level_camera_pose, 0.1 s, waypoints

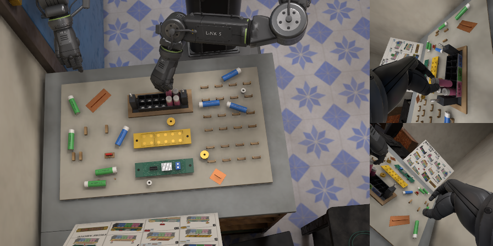R -359 1153 573, 6 97 -24, 22 -25 -94, 14, tips 13 21 105, 13 58 105, 5 37 63, -8 34 55, -18 33 50. L -123 1244 537, 19 96 -20, 66 2 75, 7, tips 14 -25 105, 13 -51 106, 6 -38 53, -8 -36 47, -18 -35 43. Base. Camera 1364, -5 95 32, 100 6 0
R410788393506597476522475406014t500500500i500500500m500500500r500500500l500500500 L469811384519596480566502575007t500500500i500500500m500500500r500500500l500500500 B500500500

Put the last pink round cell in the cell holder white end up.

R410788393506597476521476405013i500499500m501500498 L470813384520596480565503576000t501490497i501509497r500501500
